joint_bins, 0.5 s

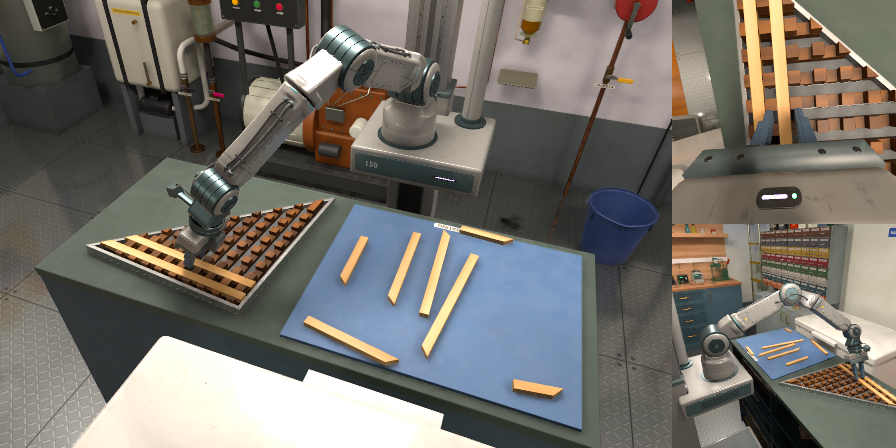R joints 9 59 -22 72 -7 46 -99, 643 -320 45, -5 -41 -91, -99 11 0, 30. Torso joints 513. Base. Camera 1286 243 791, -73 -27 -63, -35 94 0

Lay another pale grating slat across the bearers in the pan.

116 103 131 159 118 115 117 69 128 128 128 128
